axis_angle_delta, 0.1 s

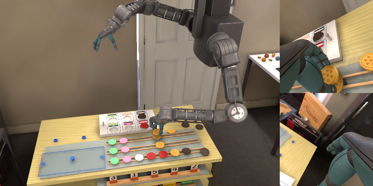R 637 -9 488, 0 0 -100, 100 0 0, 96, tips 15 -12 123, 21 106 124, 4 106 125, -13 107 122. L 381 250 54, 0 1 -100, -32 95 1, 45, tips 15 -16 124, 24 -77 125, 6 -77 125, -10 -41 61. Base. Camera 674 1425 1095, -13 -83 -54, -99 16 -1

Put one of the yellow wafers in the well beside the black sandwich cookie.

right position: 0.0 0.0 0.0; rotation: 0.73 -0.11 0.67 0.1
left position: 3.3 -4.2 0.0; rotation: 0.00 0.02 1.00 2.6; gripper: 3.0; thumb: 0.0 -0.5 0.0; index: 0.0 0.2 -0.1; middle: 0.0 0.3 0.0; ring: 0.0 0.1 0.1
